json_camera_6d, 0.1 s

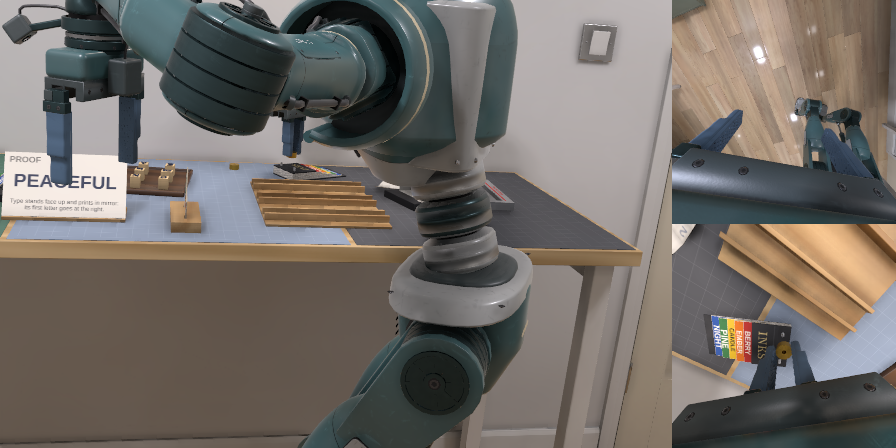R -94 -159 1824, -7 96 28, -55 20 -81, 21. L -258 -67 920, -8 95 29, 34 -24 91, 110. Base. Camera 1264, 8 -95 -29
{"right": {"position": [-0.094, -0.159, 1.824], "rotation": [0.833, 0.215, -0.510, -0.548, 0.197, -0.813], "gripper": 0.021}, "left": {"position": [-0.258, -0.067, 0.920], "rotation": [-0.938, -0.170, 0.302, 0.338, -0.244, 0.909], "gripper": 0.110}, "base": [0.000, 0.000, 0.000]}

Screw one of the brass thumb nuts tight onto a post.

{"right": {"position": [-0.094, -0.152, 1.826], "rotation": [0.832, 0.217, -0.511, -0.550, 0.197, -0.812], "gripper": 0.000}, "left": {"position": [-0.257, -0.067, 0.920], "rotation": [-0.938, -0.171, 0.302, 0.338, -0.244, 0.909], "gripper": 0.110}, "base": [0.000, 0.000, 0.000]}
